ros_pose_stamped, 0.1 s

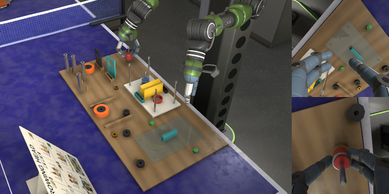R 319 -175 52, 0 0 -100, -99 14 0, 25, tips 0 -21 145, 12 21 146, -12 22 146. L 360 330 180, 0 0 -100, 77 64 0, 30, tips 0 24 146, 12 -23 147, -12 -23 147. Base. Camera 948 938 901, -42 -62 -66, -84 54 2
right_pose: {position: {x: 0.3188, y: -0.1747, z: 0.0521}, orientation: {x: -0.657, y: 0.754, z: 0.000, w: 0.001}}
right_gripper: {position: 0.0254}
right_thumb: {thumb_x: 0.0000, thumb_y: -0.0211, thumb_z: 0.1446}
right_index: {index_x: 0.0115, index_y: 0.0211, index_z: 0.1464}
right_middle: {middle_x: -0.0115, middle_y: 0.0218, middle_z: 0.1462}
left_pose: {position: {x: 0.3601, y: 0.3303, z: 0.1798}, orientation: {x: 0.422, y: 0.906, z: 0.000, w: 0.001}}
left_gripper: {position: 0.0298}
left_thumb: {thumb_x: 0.0000, thumb_y: 0.0241, thumb_z: 0.1462}
left_index: {index_x: 0.0115, index_y: -0.0227, index_z: 0.1473}
left_middle: {middle_x: -0.0115, middle_y: -0.0230, middle_z: 0.1474}
base: {forward: 0.0000, left: 0.0000, turn_left: 0.000}

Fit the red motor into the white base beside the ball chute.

right_pose: {position: {x: 0.3187, y: -0.1747, z: 0.0523}, orientation: {x: -0.657, y: 0.754, z: 0.000, w: 0.001}}
right_gripper: {position: 0.0105}
right_thumb: {thumb_x: 0.0000, thumb_y: -0.0099, thumb_z: 0.1406}
right_index: {index_x: 0.0115, index_y: 0.0111, index_z: 0.1434}
right_middle: {middle_x: -0.0115, middle_y: 0.0117, middle_z: 0.1432}
left_gripper: {position: 0.0947}
left_thumb: {thumb_x: 0.0000, thumb_y: 0.0600, thumb_z: 0.1489}
left_index: {index_x: 0.0115, index_y: -0.0610, index_z: 0.1495}
left_middle: {middle_x: -0.0115, middle_y: -0.0614, middle_z: 0.1496}
base: {forward: 0.0000, left: -0.0001, turn_left: 0.000}
